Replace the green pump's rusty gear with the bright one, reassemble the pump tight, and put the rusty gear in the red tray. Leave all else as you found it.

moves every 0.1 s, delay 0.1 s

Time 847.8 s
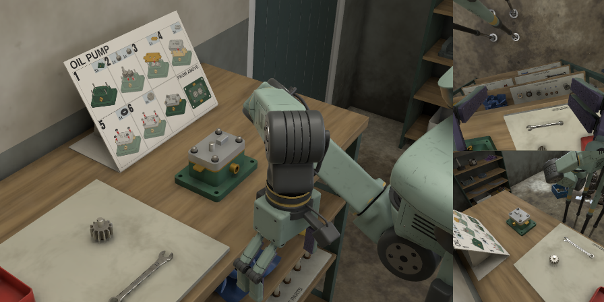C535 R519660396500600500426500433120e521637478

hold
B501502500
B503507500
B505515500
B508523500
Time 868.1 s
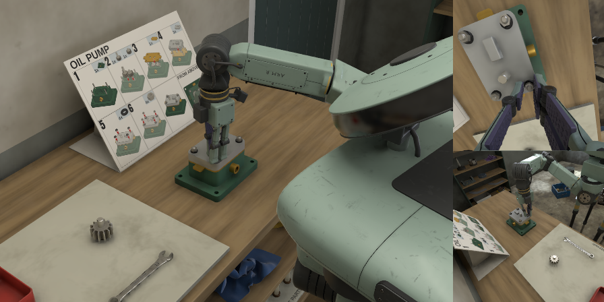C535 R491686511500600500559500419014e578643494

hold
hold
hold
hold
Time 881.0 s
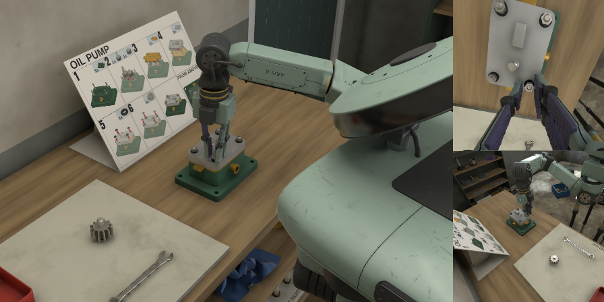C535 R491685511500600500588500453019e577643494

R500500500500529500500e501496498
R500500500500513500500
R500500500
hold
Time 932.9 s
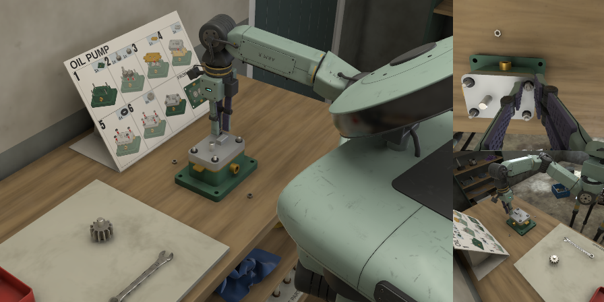C535 R493686540500600500561500579019e570643497

R500499501500554500500e500502501
R500500500500543500500
R500501500500528500500
R500500500501514500500
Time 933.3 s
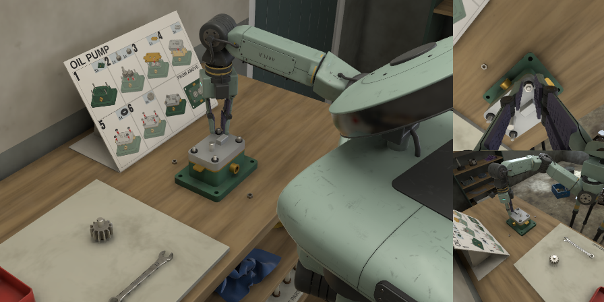C535 R493686541500600500599500516019e569643496

hold
hold
hold
R500500500499500500481
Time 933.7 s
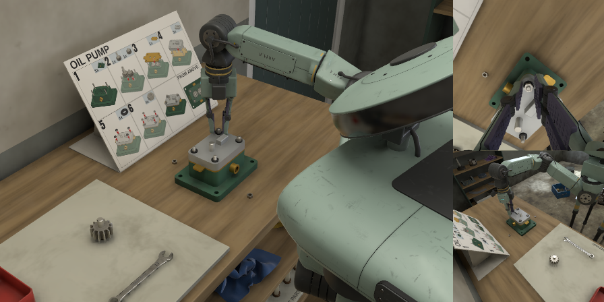C535 R493686541500600500600500504019e570642496

hold
R500500500500500500500
hold
hold
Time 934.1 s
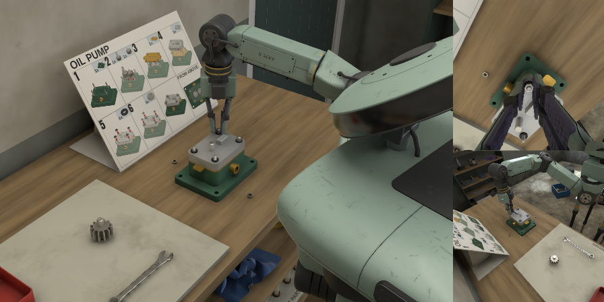C535 R493686541500600500600500504012e569642496

hold
hold
hold
R500500500500488500500
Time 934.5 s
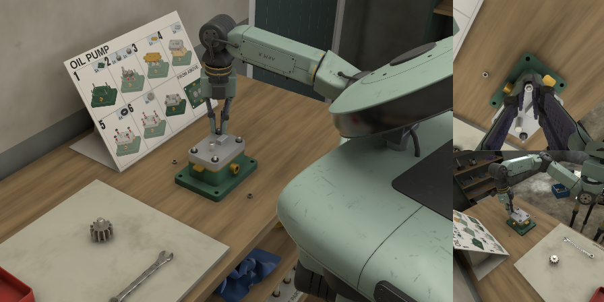C535 R493686541500600500600500504012e570642496

R500500500500466500500
R500500500500449500500
R501500500500444500500
R501500500500444500500
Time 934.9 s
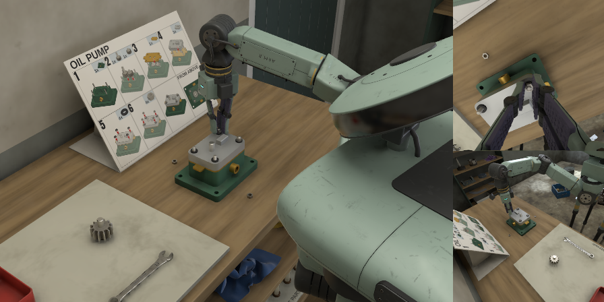C535 R493686540500600500584500555012e570645497

R501500500500444500500
R501500500500443500500
R501500500500444500500
R500500500500444500500
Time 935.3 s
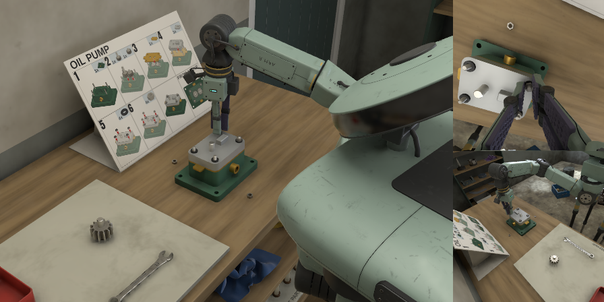C535 R493686540500600500517500599012e570651500

R500500501500443500500e500501500
R500500501500443500500
R500500501500443500500e500502501
R500500501500444500500e500497499
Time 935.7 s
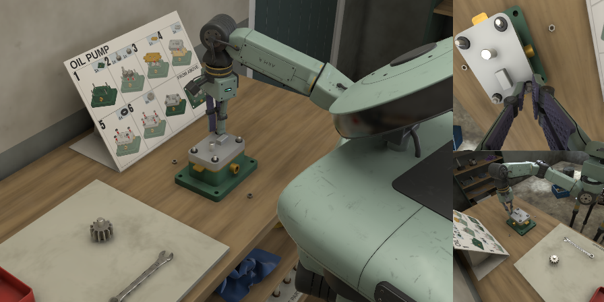C535 R493686540500600500439500579012e569653501

R500500501500443500500
R500500501500444500500e500503501
R500500501500443500500e501496498
R500500501500444501500
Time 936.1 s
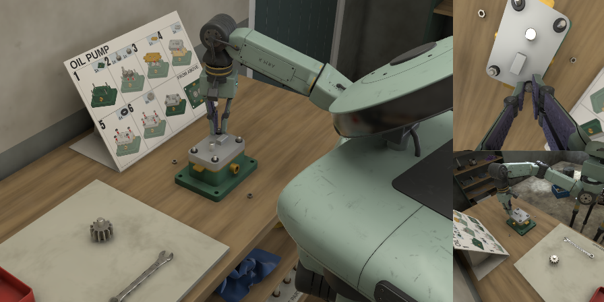C535 R493686540500600500400500507012e569654501

R499500501500445501500
R499500500500451500500
R499500500500463500500
R499500500500479500510
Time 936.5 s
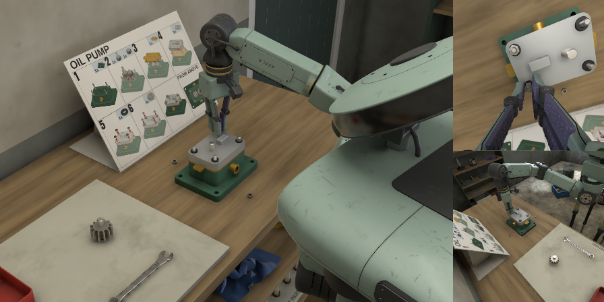C535 R493686541500600500422500438012e569655502

R500500500500491500508
hold
R500500500
R500500500500512500500
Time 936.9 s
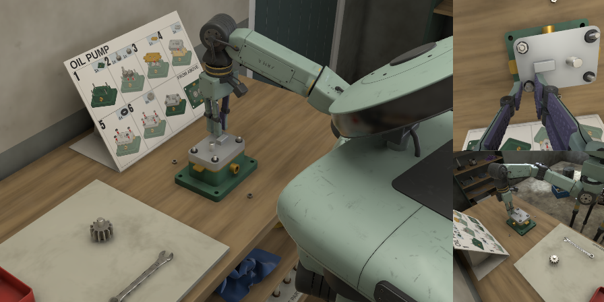C535 R493686541500600500430500428020e568656502

R500500500500535500500e503490496
R500500500500551500500
R500499499500557500500
R500500500500556500500
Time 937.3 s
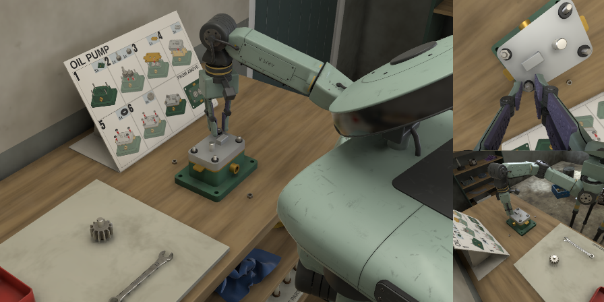C535 R493686541500600500404500474020e569653501

R500500500501557500500
R500500500501556500500
R500499499500556501500
R500500500500558501500
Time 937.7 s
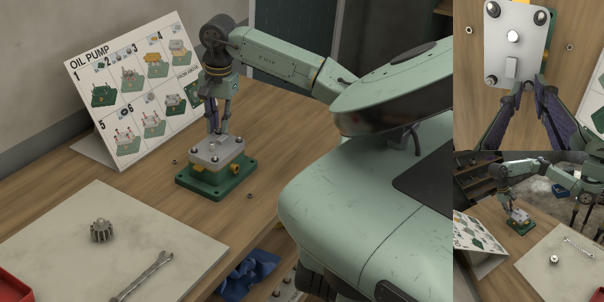C535 R493686541500600500416500554020e570648499

R500500500500557500500
R500500500500557500500e499495497
R500499500500557500500
R500500500500557500500e500502501
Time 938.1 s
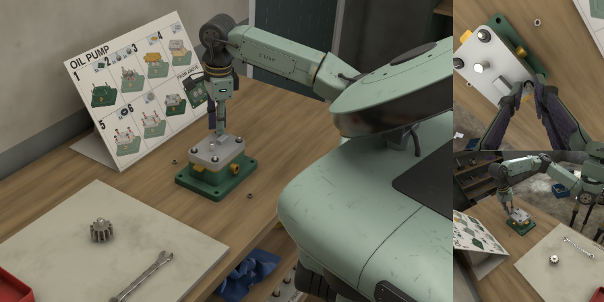C535 R493686540500600500484500599020e570644497

R500500500500556500500
R499501500500557501500e500501501
R500500500500558500500e500502501
R500499500500550500500
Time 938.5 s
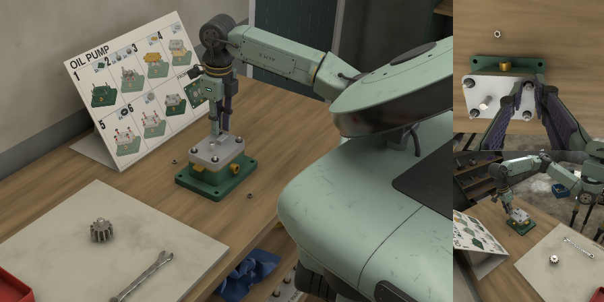C535 R493686540500600500562500579020e570643497

R500500500500538500500
R500500500500523500500
R500500500500510500500
hold
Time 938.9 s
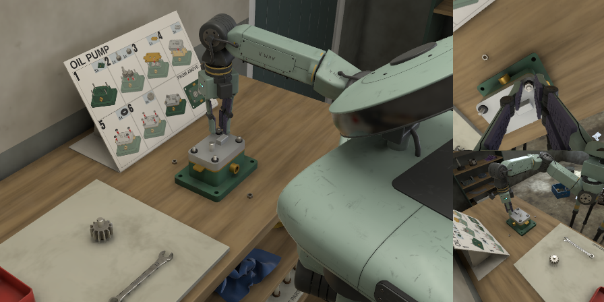C535 R493686540500600500592500540020e569642496

R500500500500500500500
hold
R500500500500500500480
hold
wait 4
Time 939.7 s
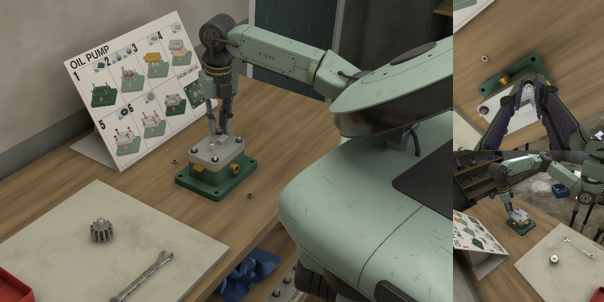C535 R493686540500600500592500540019e569641496

hold
hold
hold
hold
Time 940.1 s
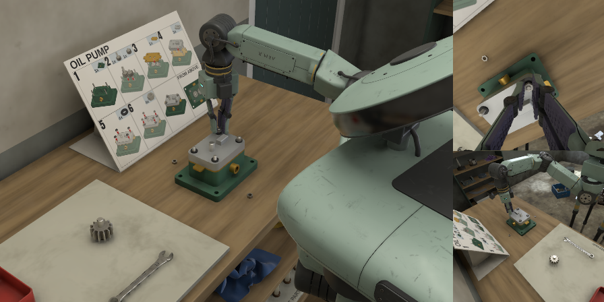C535 R493686540500600500592500540012e569642496

R500500500500487500500
R500500500500465500500
R500500500500449500500
R500500500500444500500
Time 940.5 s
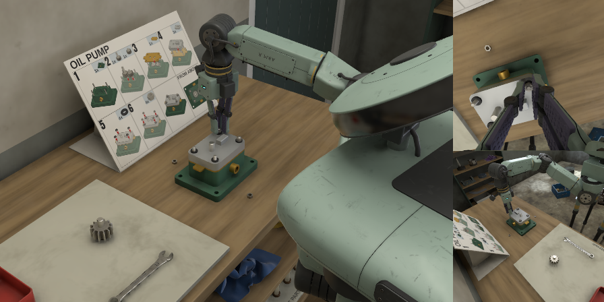C535 R493686540500600500574500568011e569643497

R500500500500444500500
R500500500500444500500
R500500500500443500500
R500500500500442500500
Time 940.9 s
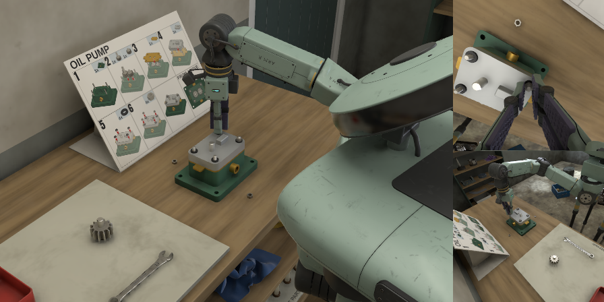C535 R493686540500600500500500600011e569649499

R500500501500444500500
R500500501500442500500e500501500
R500500501499442500500
R500500501499442500500e500503501
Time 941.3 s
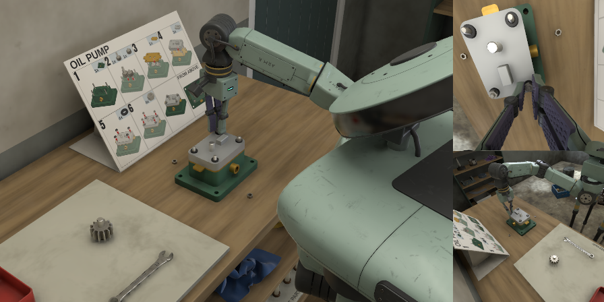C535 R493686540500600500425500567011e569653501

R500500501500444500500e500496499
R500500501500444501500
R500500501500443500500
R500500501500444500500e500498499
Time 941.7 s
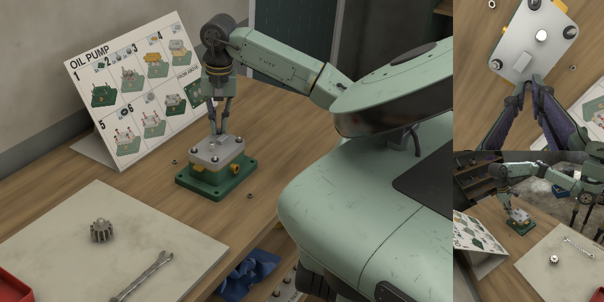C535 R493686541500600500400500490011e569653501

R500500500500449500500e501493497
R500500500500462500500
R500500500500477500510
R500500500500489500508
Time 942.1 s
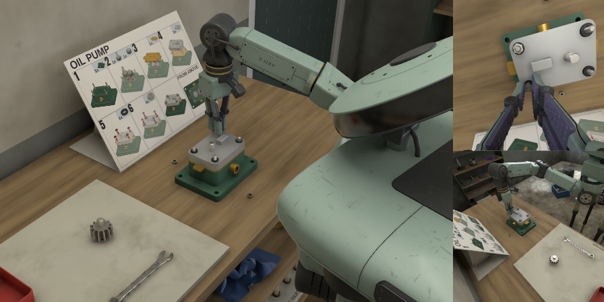C535 R493686541500600500427500432011e569653501

hold
hold
R500500500500513500500
R500500500500535500500
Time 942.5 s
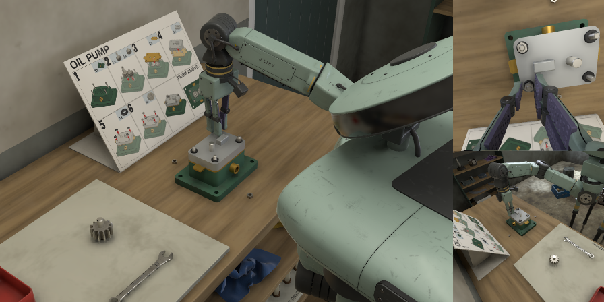C535 R493686541500600500429500429019e569653501

R500500500500551500500
R500499500500556500500
R500499500500556500500
R500500500500556500500
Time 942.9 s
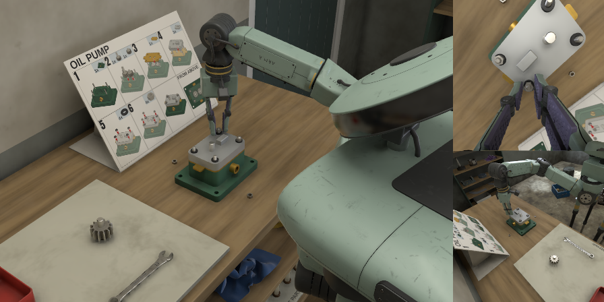C535 R493685541500600500400500494019e569650500

R500500500500557500500e502484492
R500500500500557500500
R500500499500557500500e501496498
R500500500500557500500
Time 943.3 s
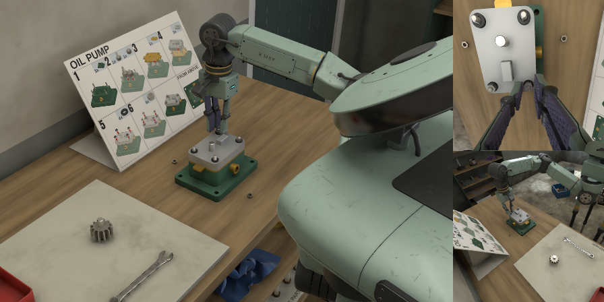C535 R493685541500600500429500570019e569643497

R500500500500557500500e501502500
R500499500501557500500e501501500
R499500500500558500500e500501500
R500500500500558500500e500501500
